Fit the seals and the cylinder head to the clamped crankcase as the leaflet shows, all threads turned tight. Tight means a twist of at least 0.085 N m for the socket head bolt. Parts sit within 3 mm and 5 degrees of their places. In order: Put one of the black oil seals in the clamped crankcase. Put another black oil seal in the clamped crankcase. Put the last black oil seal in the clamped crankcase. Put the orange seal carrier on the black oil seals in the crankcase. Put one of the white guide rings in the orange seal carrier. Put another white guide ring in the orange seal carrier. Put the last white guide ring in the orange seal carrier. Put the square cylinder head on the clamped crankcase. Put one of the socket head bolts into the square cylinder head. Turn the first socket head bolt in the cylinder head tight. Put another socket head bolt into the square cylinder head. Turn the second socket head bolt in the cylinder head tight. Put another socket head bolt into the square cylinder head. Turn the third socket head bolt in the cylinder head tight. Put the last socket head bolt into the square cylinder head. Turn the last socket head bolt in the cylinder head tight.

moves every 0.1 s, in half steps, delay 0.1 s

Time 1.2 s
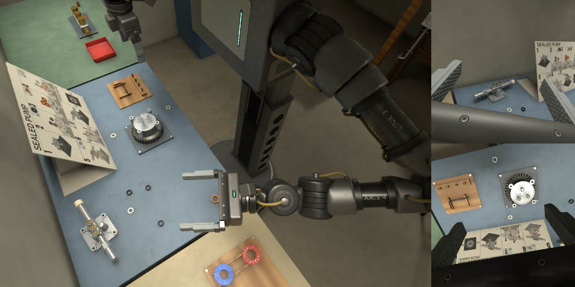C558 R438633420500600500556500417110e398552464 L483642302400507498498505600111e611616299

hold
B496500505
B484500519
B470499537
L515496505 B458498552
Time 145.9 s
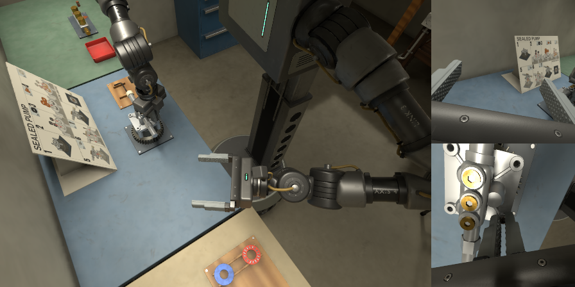C558 R448691397500600500569500572008e423596447 L490642315401507508508505600111e618615298

R500500500502624499500
R500500500500602500500e500506500
R500500500500572500500e501490497
R498500501500538500500
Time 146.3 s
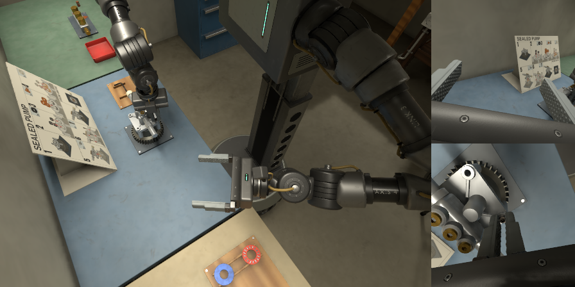C558 R448691397500600500600500509008e424596447 L490641315401507508508505600111e618615298

R500500500500516500500
hold
hold
R501500502500526500500
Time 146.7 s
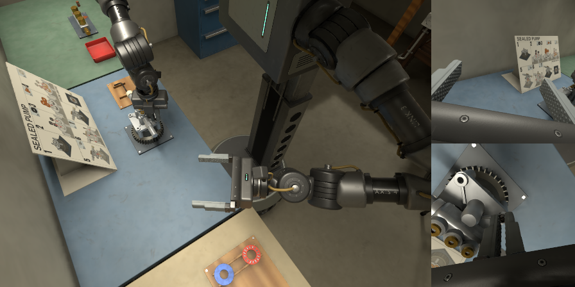C558 R448691397500600500600500502008e424596446 L490641315401507508508505600111e618615298

R501500502500552500500
R500500500500552500500e500506500
R500500500500538500500
R500500500500520500500
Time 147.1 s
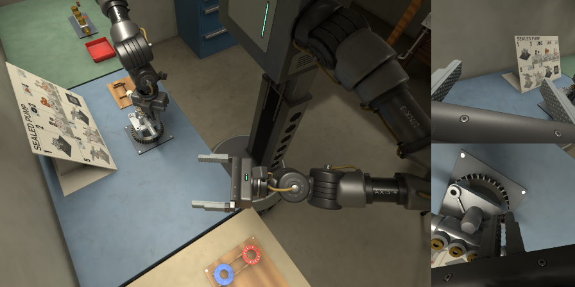C558 R448691397500600500596500471008e424597447 L490641315401507508508505600111e618615298

hold
hold
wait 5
R500500500500528500500
R500500500500554500500
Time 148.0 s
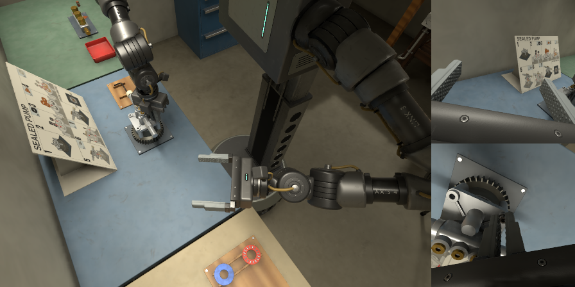C558 R448691397500600500594500467008e423598447 L490641315401507508508505600111e618615298

R500500500500554500500
R500500500500538500500
R500500500500518500500
hold
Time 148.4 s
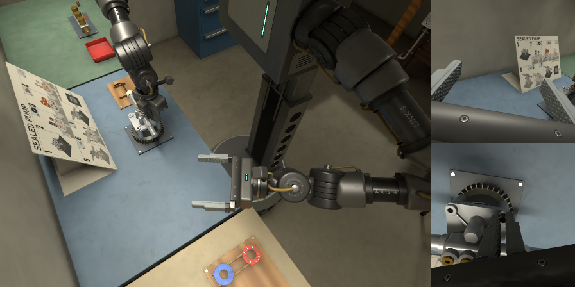C558 R448691397500600500579500439009e423600448 L490641315401507508508505600111e618615298

R500500500500502500500
hold
hold
R500500500500514500500
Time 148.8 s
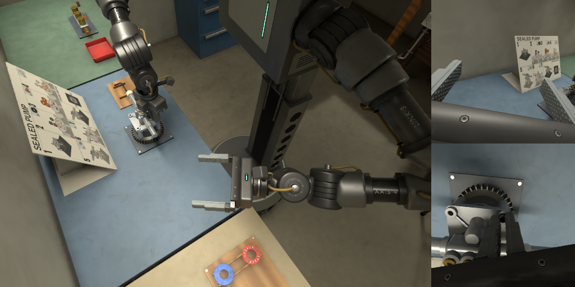C558 R448691397500600500578500437009e423600448 L490641315401507508508505600111e618615298

R500500500500526500500e500490500
R501500502500526500500e500482496
R501500502500518500500
R501500502500510500500
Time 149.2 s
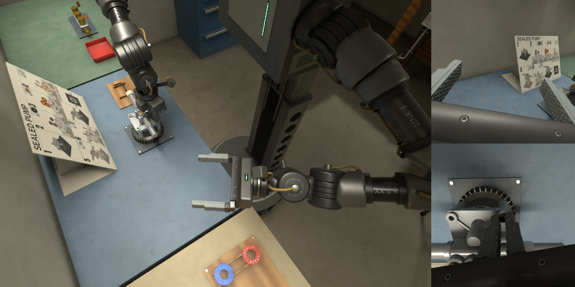C558 R448691397500600500568500427008e423598447 L490642315401507508508505600111e618615298

hold
hold
hold
hold
R500500500500500500510
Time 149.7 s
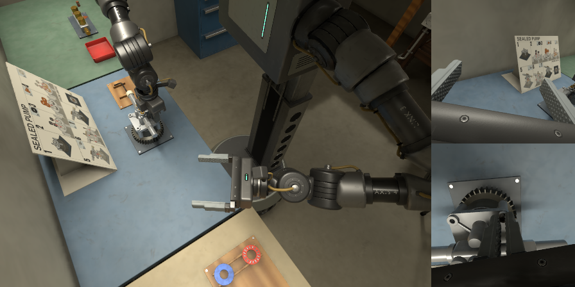C558 R448691397500600500566500425008e423598447 L490641315401507508508505600111e617615298

R500500500500500500504
R500500500500472500500e502486495
R500500500500424500500
R500500500500388500500
R503502501500376500500e504476490
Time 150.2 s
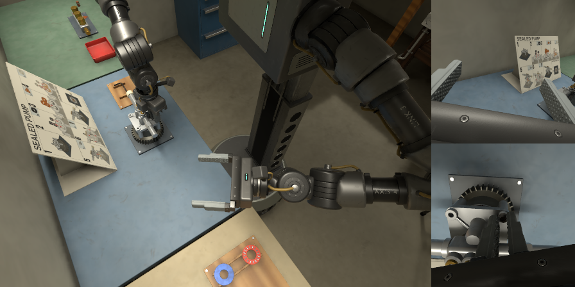C558 R448691397500600500587500451012e424595446 L490641315401507508508505600111e618615298

R500500500500374500500
R500498500500372500500
R500498500500374500500e506470489
R501500502500372500500
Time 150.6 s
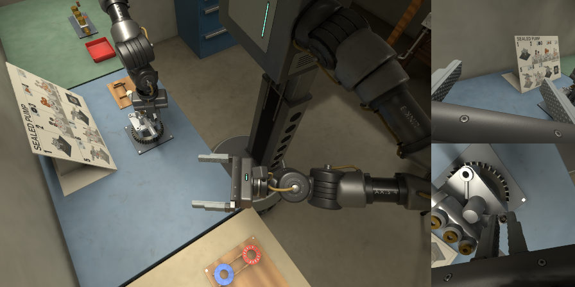C558 R448691397500600500597500526012e425591444 L490641315401507508508505600111e618615298

R498500501500372500500e511468485
R501500502500372500500
R500500500500374500500
R501500502500374500500e512472486
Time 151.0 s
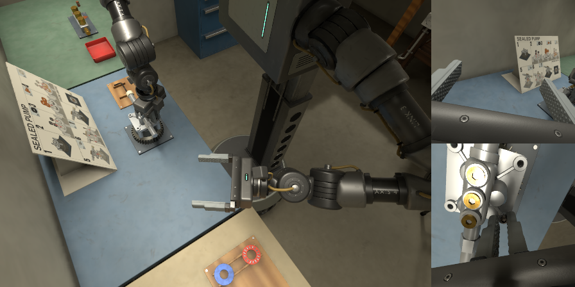C558 R448691397500600500539500592012e427585442 L490641315401507508508505600111e618615298

R498500501500374500500
R500500500500374500500e506488493
R500500500500374500500e497500503
R500500500499374498500e497502503
